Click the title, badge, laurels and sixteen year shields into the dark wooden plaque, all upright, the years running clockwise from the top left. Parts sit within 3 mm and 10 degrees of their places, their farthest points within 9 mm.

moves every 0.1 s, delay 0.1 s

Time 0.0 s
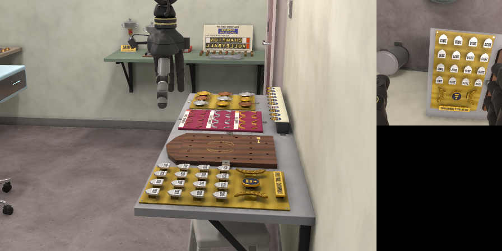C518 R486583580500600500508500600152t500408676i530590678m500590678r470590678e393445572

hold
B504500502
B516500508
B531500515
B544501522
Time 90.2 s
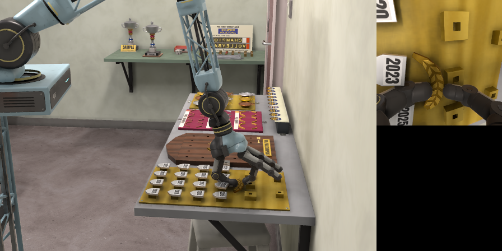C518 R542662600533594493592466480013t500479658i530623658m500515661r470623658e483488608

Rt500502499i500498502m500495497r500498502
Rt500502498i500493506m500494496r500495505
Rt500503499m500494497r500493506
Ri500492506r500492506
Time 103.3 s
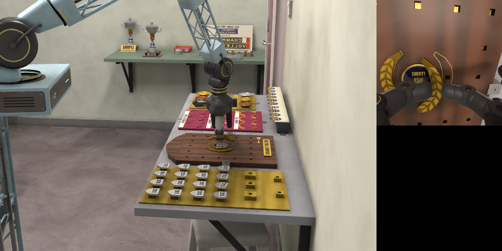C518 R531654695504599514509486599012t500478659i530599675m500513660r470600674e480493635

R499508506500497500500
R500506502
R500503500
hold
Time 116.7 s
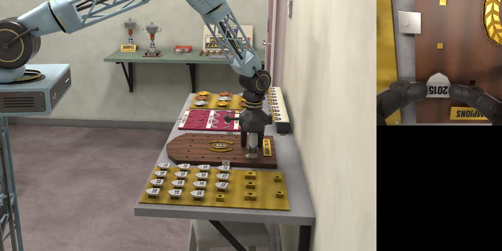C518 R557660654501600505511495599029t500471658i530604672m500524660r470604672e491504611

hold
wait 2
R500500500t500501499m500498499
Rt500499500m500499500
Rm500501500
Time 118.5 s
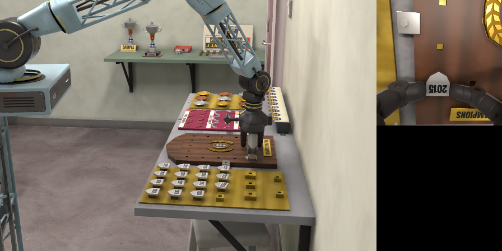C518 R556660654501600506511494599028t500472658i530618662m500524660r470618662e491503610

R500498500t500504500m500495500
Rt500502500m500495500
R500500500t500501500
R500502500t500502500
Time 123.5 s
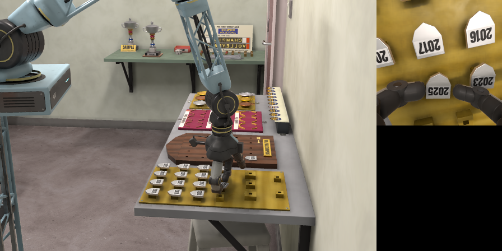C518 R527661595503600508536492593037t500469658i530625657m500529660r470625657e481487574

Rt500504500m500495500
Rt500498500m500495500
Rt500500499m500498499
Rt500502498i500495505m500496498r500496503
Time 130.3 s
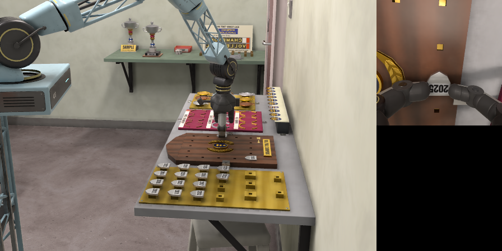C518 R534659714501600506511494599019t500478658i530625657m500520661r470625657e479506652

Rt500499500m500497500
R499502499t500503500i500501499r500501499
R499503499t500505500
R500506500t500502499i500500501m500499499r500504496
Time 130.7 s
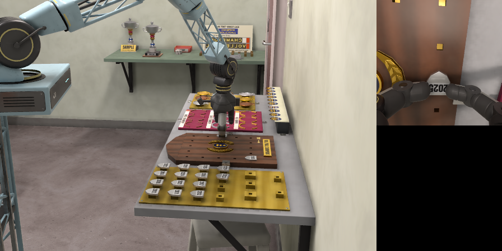C518 R534660714501600506511494599018t500477658i530625657m500518660r470621661e479507652

R500508500i500498502m500499499r500502498
R500512500i500496503r500501499
R500515501t500500501
R500518501i500498502r500502498
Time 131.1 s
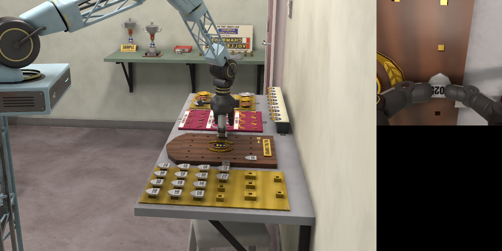C518 R534661714501600506512494599016t500478655i530622659m500517658r470620661e479508653

R500521501
R500522501i500499501
hold
hold
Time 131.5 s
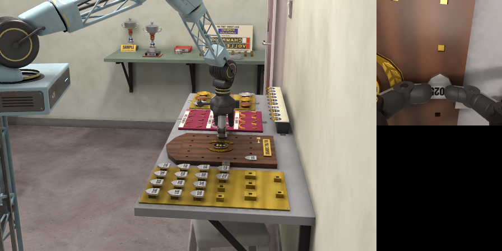C518 R534662714501600506512494599016t500478653i530620661m500517656r470619662e479509653

R500518501t500501504r500505496
R500515501t500498505i500501499m500502504
R500508501t500494505i500503498m500508504
R500500499t500492504i500504497m500512504r500504496
R500492493t500491504i500503497m500513503
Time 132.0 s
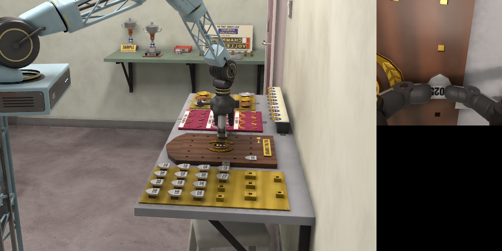C518 R534662714501600506512494599016t500478654i530621660m500517657r470622660e479508653

R499486483501501500500t500490505m500512503r500503497
R498485470t500494502i500501499m500505501
R497489459500502500500t500498500i500505496m500501500r500503497
R497494452500502500500i500505496r500503497
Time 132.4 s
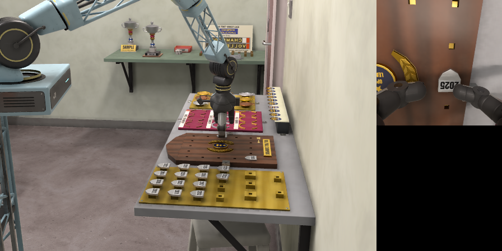C518 R534657708501600506512493599039t500468658i530621661m500531661r470621660e479502648

R497496448500502500500i500502498
R496497445500502501500m500499500r500503497
R496497445500502501500i500500499
R496498445500503501500
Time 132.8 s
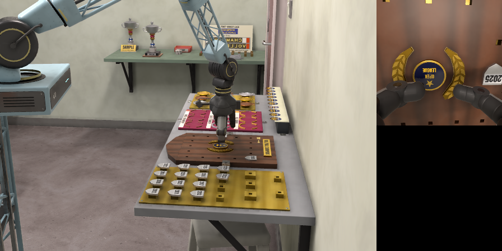C518 R533655686502600507515493599039t500468657i530623659m500530660r470620661e480493635

R497499445500503500500i500504496r500503497
R497500445500502500500
R497500446500502500500i500505496r500503497
R496501446500503501500i500505496r500507494
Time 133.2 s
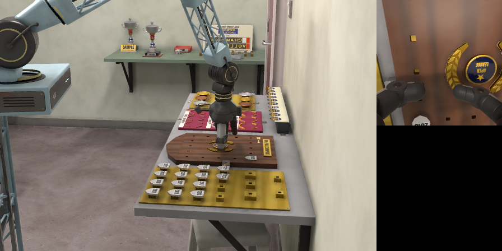C518 R532654660502600507519493598038t500468657i530621660m500530660r470618663e481487617

R496502445
R497502445500502500500i500501499
R497502446500502500500
R496503450500503500500
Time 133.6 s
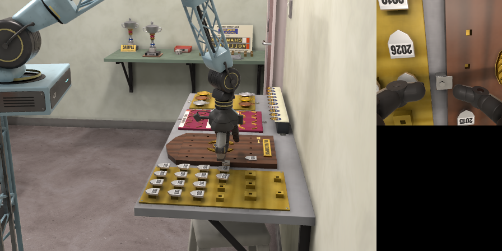C518 R530655637502600507522492597038t500468657i530624658m500530660r470624658e482484601

R497505454
R497506460500502500500
R497506467
R498508476
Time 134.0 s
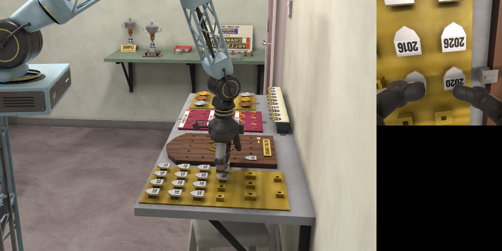C518 R530657620502600508525492596038t500468657i530624658m500530660r470625657e482484591

R500510484
R500510492499501500500
R500507497
hold
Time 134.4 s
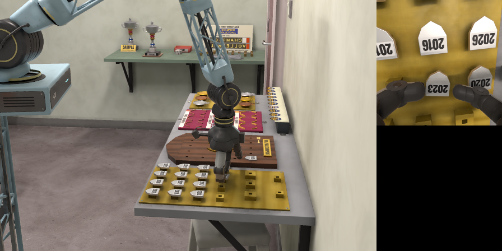C518 R529661612502600507526492596038t500468657i530624658m500530660r470625657e483487587

hold
hold
Rt500504501m500496500
Rt500505501m500495500
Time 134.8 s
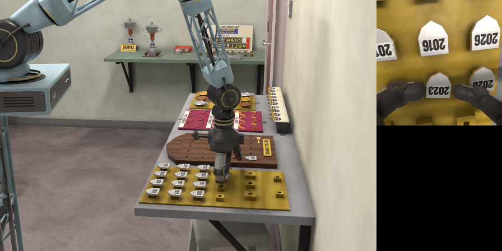C518 R529661612502600507526493596038t500468657i530624658m500530660r470625657e483487587

Rt500505500m500495500
Rt500499500m500495500
Rt500499499i500501499m500499499
Rt500501499i500499501m500496498r500498502
Rt500503499i500495504r500494505
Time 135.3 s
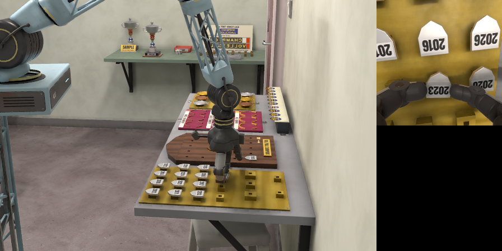C518 R529661612502600507526493596031t500470658i530623659m500525660r470625657e483487587

Rt500504499i500493506m500496499r500492507
Ri500493506r500492507
Ri500493505r500492506
R500500500m500496499r500495504
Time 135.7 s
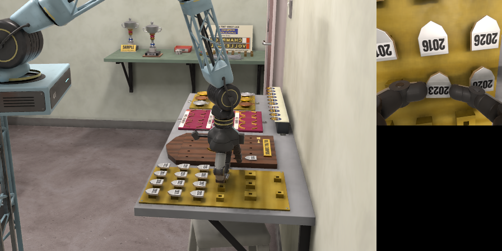C518 R529661612503600507526493596030t500471658i530616664m500524660r470617664e483487587

R500499500i500497502r500496503
R500498500i500495503r500497502
R500495500t500503499i500494504r500499501
R500491502
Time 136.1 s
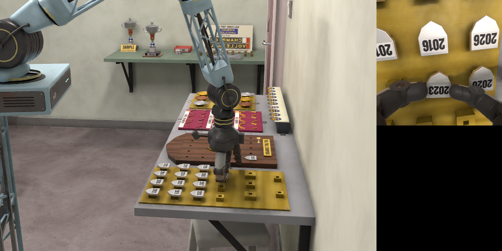C518 R529661612502600507526493596030t500471658i530610668m500524660r470611668e483487587

R499486504i500495503m500495498r500499501
R498486512500499500500r500499500
R495488522
R493491533500498501500
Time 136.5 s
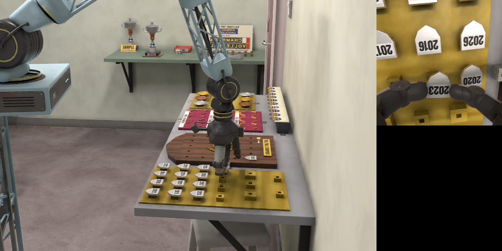C518 R528656616503600507526493596030t500472658i530605672m500524660r470609669e481483588

R492493540i500498501r500504497
R491495546500498500500
R489496551499498500500
R489496554499497500500
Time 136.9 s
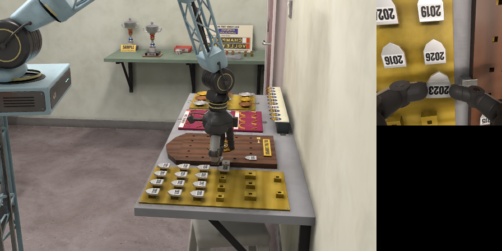C518 R525653633502600507523493597030t500472658i530603672m500524660r470607671e479481599

R489497554500497500500
R489497553500498500500
R488498554500498500500
R488499555500497500500
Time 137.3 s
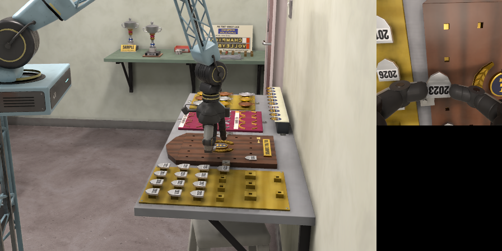C518 R519652656502600506520494598030t500472658i530603673m500524660r470607671e477480617

R489500554500497500500
R490500554500498500500
R489501554500498500500
R488501554500497500500
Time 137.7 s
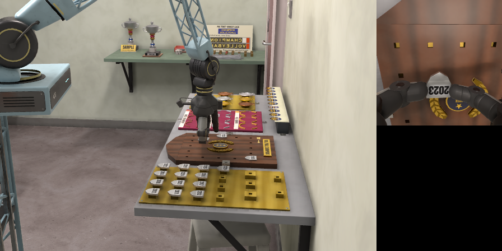C518 R514652682501600506516494599030t500472658i530603673m500524660r470607671e473482637

R489501554500497500500
R489502552500498500500
R490504549500498500500
R491504543
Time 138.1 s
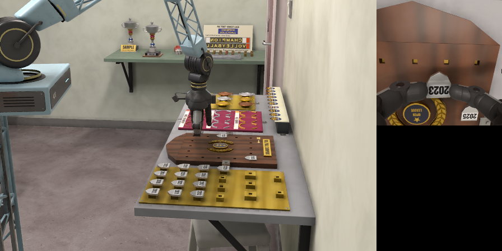C518 R509653704500600505513495599030t500472658i530603673m500524660r470607671e469487651

R492504537501498500500
R494507528
R496509520500499500500
R498509512
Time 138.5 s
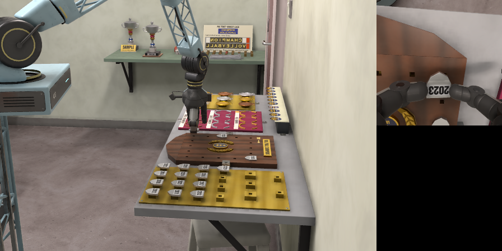C518 R506655716500600505511495599030t500472658i530603673m500524660r470607671e467491657

R498508505
R500505500
hold
hold
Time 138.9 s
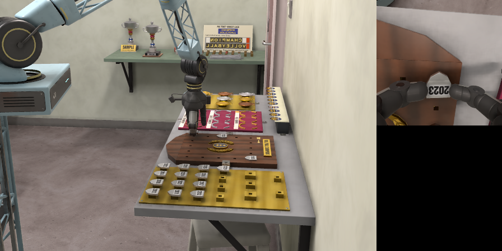C518 R505658718500600505511495599030t500472658i530603673m500524660r470607671e467494660

hold
R501500499502500500500
R501501499503501501500
R501502499503501501500
R500504500
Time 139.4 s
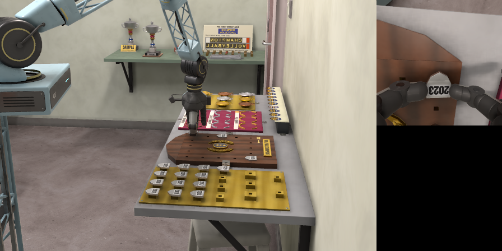C518 R506659717500600507511493599030t500472658i530603673m500524660r470607671e469494659

R499505500
R500504500
hold
hold
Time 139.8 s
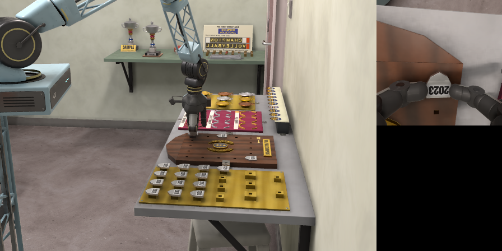C518 R506661718499600509511492599030t500472658i530603673m500524660r470607671e470496658

hold
hold
R500500500t500502499m500496498r500504497
Rt500501500m500499500r500501499
Rt500499500m500501500r500501500
